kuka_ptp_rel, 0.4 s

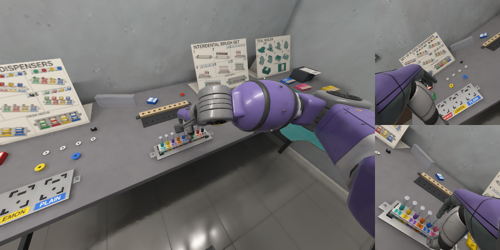R joints 96 59 -68 137 41 -87 73, 466 -162 98, 5 1 -100, 100 -1 5, 26, tips 15 18 124, 16 76 125, 6 43 74, -10 40 66. L joints 122 93 -46 125 96 -94 33, 378 359 322, 0 0 -100, -100 0 0, 96, tips 15 12 123, 21 -106 124, 4 -106 125, -13 -107 122. Torso joints 339. Base. Head -25 45. Camera 183 -34 442, 64 -31 -70, -43 -90 0

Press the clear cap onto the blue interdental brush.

R: PTP_REL {A1 3.54, A2 -0.55, A3 1.10, A4 -0.01, A5 3.96, A6 -2.08, A7 -0.48}
R: GRIP(25.2)
R: SET_thumb({thumb_x 0.4, thumb_y 1.5, thumb_z -0.3})
L: PTP_REL {A1 0.01, A2 0.51, A3 -0.06, A4 0.17, A5 0.24, A6 0.30, A7 -0.20}
